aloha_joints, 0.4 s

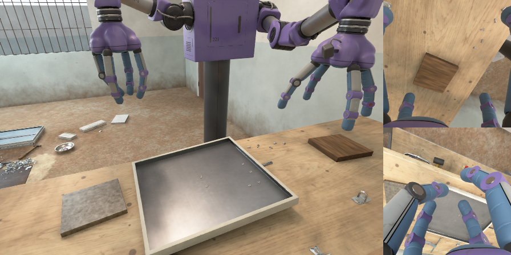R joints -7 112 105 -96 89 101, 485 -530 208, 4 2 -100, 39 92 3, 34, tips 0 -10 179, 43 0 187, 0 43 187, -43 0 187. L joints 70 -22 39 53 -142 142, 732 -29 169, -3 -9 -100, -41 -91 9, 195, tips 0 110 179, 110 0 179, 0 -110 179, -110 0 179. Camera 1119 -535 374, -85 28 -44, 33 94 -3
[1.218, -0.385, 0.686, 0.931, -2.484, 2.472, 1.00, 0.000, 0.110, 0.179, 0.110, 0.000, 0.179, 0.000, -0.110, 0.179, -0.110, 0.000, 0.179, -0.127, 1.957, 1.839, -1.676, 1.557, 1.762, 0.17, 0.000, -0.010, 0.179, 0.043, 0.000, 0.187, 0.000, 0.043, 0.187, -0.043, 0.000, 0.187]

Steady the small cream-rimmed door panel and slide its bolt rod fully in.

[1.145, -0.350, 0.709, 1.110, -2.343, 2.414, 1.00, 0.000, 0.110, 0.179, 0.110, 0.000, 0.179, 0.000, -0.110, 0.179, -0.110, 0.000, 0.179, -0.257, 2.050, 1.811, -1.435, 1.239, 1.774, 0.06, 0.000, -0.007, 0.176, 0.025, 0.000, 0.184, 0.000, 0.025, 0.184, -0.025, 0.000, 0.184]
